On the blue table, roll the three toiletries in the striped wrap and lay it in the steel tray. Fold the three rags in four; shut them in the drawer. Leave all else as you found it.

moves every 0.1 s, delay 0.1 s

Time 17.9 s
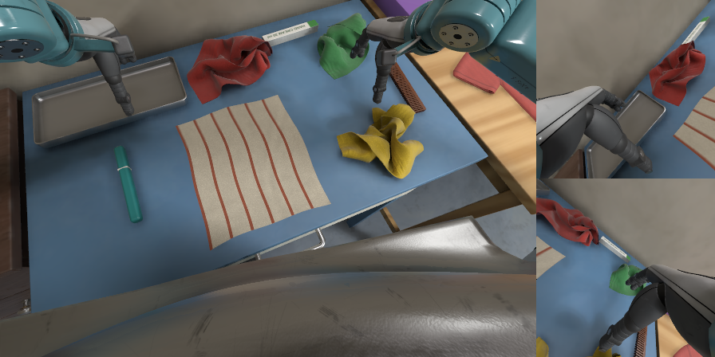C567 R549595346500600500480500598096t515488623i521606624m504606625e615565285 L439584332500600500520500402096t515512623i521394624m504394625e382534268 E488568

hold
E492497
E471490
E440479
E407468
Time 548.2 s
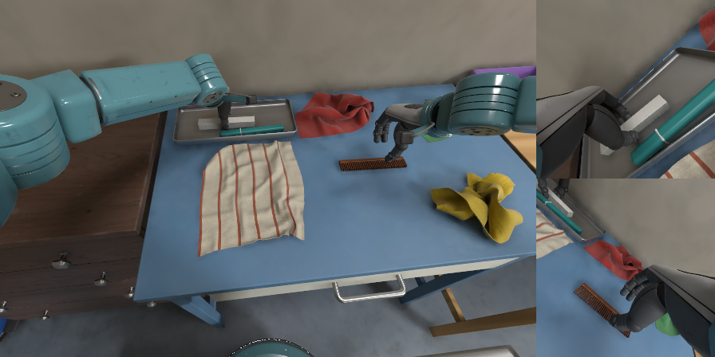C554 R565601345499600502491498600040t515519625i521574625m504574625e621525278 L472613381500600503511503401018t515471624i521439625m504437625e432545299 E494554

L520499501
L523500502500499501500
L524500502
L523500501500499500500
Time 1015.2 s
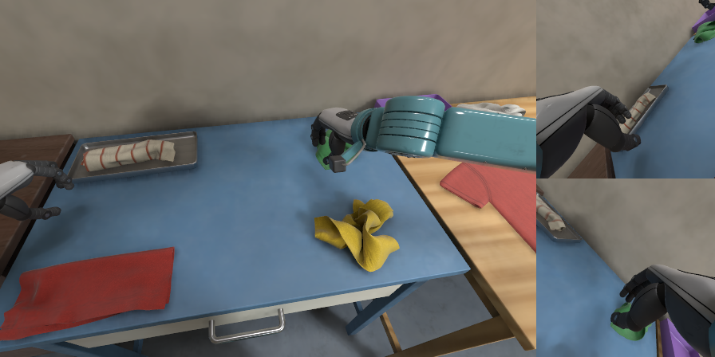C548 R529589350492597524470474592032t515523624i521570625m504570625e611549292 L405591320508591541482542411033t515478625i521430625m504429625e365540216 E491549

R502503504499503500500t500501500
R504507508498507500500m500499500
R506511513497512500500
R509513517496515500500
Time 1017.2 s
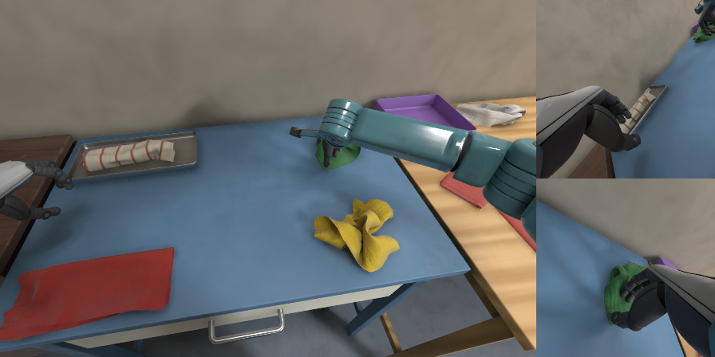C548 R542618373502600503542497591030t516524624i521570625m504570625e588561303 L405591320508591541482542411033t515478625i521430625m504429625e365540216 E491549

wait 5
R500499500
hold
hold
hold
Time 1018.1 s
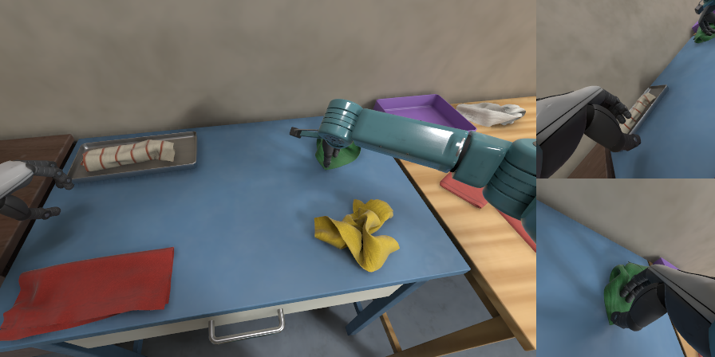C548 R542617373502600503542497591030t516524624i521570625m504570625e588561303 L405591320508591541482542411033t515478625i521430625m504429625e365540216 E491549

Rt500504500i500496500m500495500
hold
Ri500496500m500495500
Rt499503500i500496500m500495500
Rt499503500i500496500m500495500
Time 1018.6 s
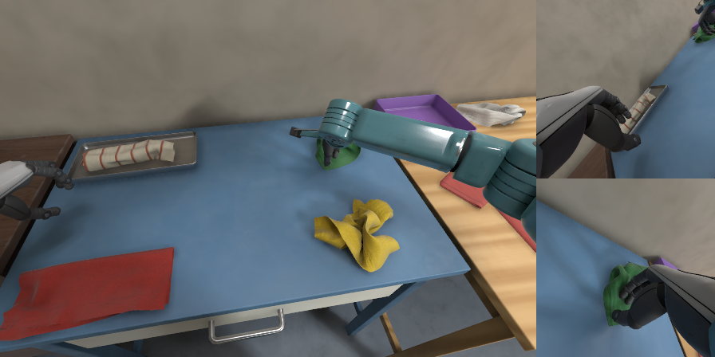C548 R542617373502600503542497591022t516528624i521566625m504564625e588561303 L405591320508591541482542411033t515478625i521430625m504429625e365540216 E491549

Rt500503500i500496500m500495500
Rt500503500i500495500m500495500
Rt500503500i500495500m500495500
Rt500503500i500495500m500495500
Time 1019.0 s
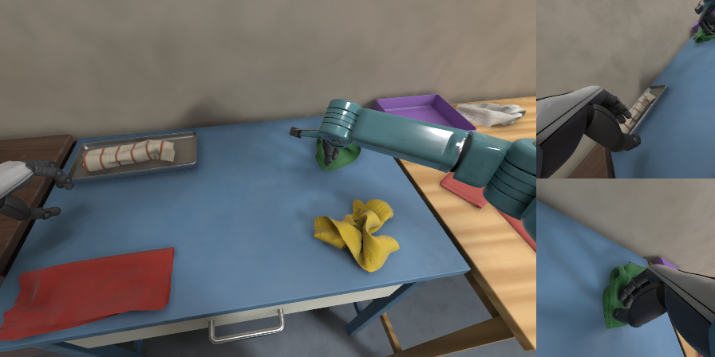C548 R542617373502600503542497591012t515532624i521560625m504558625e588561303 L405591320508591541482542411033t515478625i521430625m504429625e365540216 E491549

Rt500504500i500495500m500495500
Ri500495500m500495500
Rt500504500i500495500m500494500
R501501500t500504501i500494500m500494500
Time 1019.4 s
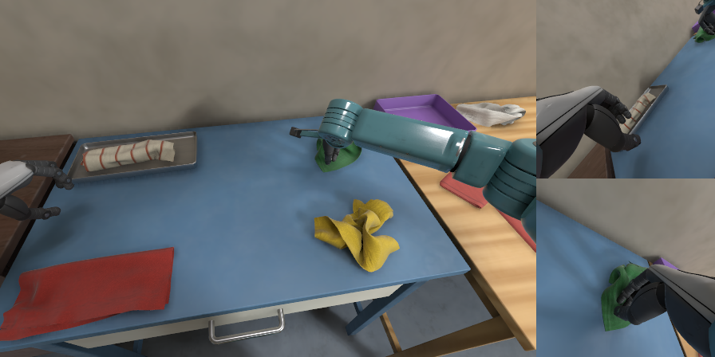C548 R542617373502600503542497591002t515536624i521555626m504551626e588561303 L405591320508591541482542411033t515478625i521430625m504429625e365540216 E491549

R501502501t500504500i500494499
R500504501t500505500i500494499
R500504501t500506500
R501506500t500506500
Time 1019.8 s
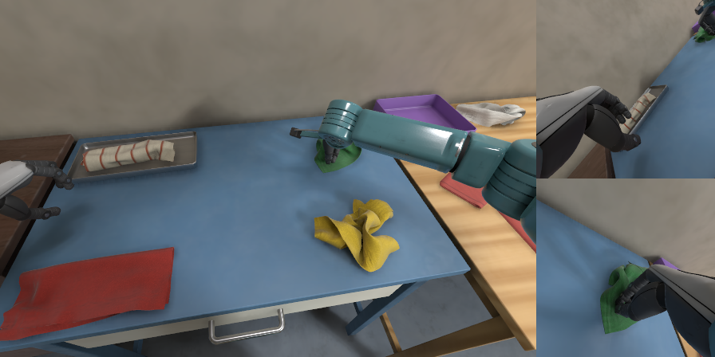C548 R542618374501600503542497591000t515539625i521549625m504547626e588561303 L405591321508591541482542411033t515478625i521430625m504429625e365540216 E491549

R501506501t501508499
Rt501506498i500497499m500498499
R502506501t502512496i499493498m500496498
R502505501t503517494i498490496m501495497
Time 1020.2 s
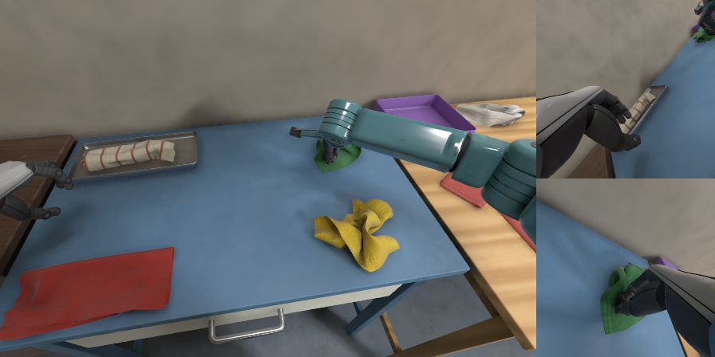C548 R542618374501600503542497591000t514540626i521548625m504547626e588561304 L405591321508591541482542411033t515478625i521430625m504429625e365540216 E491549

Rt503518493i498489495
R502504501m501495497
hold
hold
hold
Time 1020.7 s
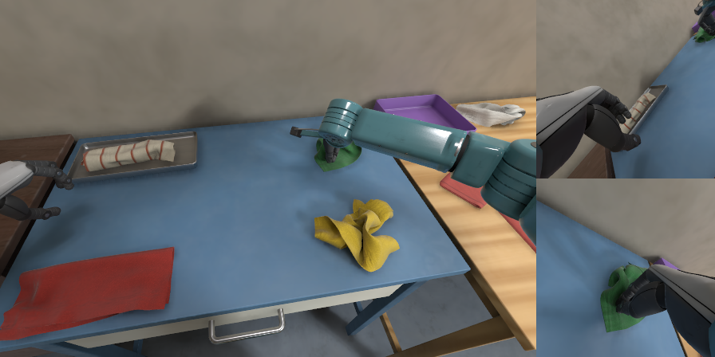C548 R542618375501600503542497591000t513542625i520548625m505546625e588561304 L405591321508591541482542411033t515478625i521430625m504429625e365540216 E491549

R501505500
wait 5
R501503500t503513495i500491496m500498498
R501501499t502501498i501503500m499508500
R501497498t501486500i501515502m499516501
R500494497t501482500i501518501m500524502
R499493497t501484500i500518500m500516500
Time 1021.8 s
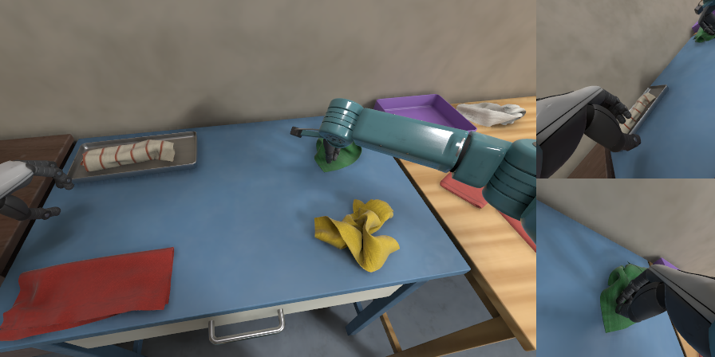C548 R543617374502600503542497591007t515535624i521557626m504558626e588561303 L405591320508591541482542411033t515478625i521430625m504429625e365540216 E491549

R499495497i500510499
R499498497
R499499498
R498500498
